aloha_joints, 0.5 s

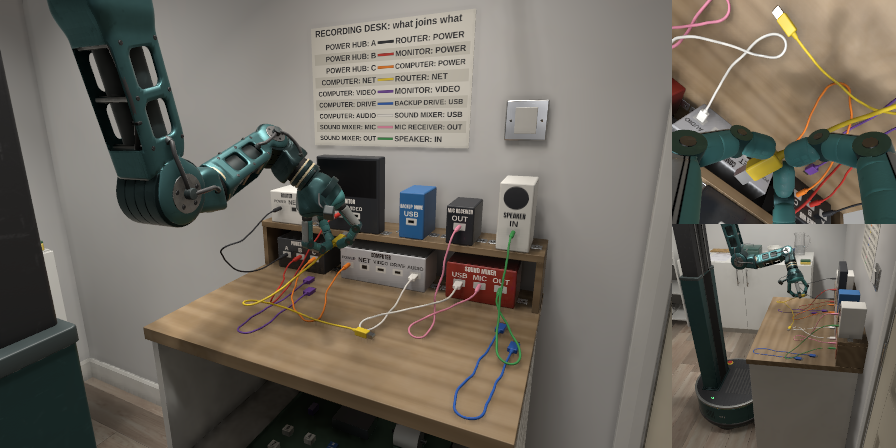R joints -4 4 102 -46 -84 -96, 479 -70 154, 28 -10 -95, -17 97 -15, 12, tips 0 -17 137, 9 5 132, -14 8 137. Torso joints 829. Base. Camera -258 -480 430, 85 46 -26, 47 -88 -2
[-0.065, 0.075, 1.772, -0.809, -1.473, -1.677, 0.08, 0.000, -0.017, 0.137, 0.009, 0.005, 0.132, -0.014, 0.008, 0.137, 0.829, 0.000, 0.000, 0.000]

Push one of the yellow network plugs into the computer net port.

[-0.030, 0.291, 1.256, -0.771, -1.034, -1.676, 0.00, 0.000, -0.009, 0.132, 0.006, 0.004, 0.130, -0.004, 0.002, 0.130, 0.829, 0.000, 0.000, 0.000]
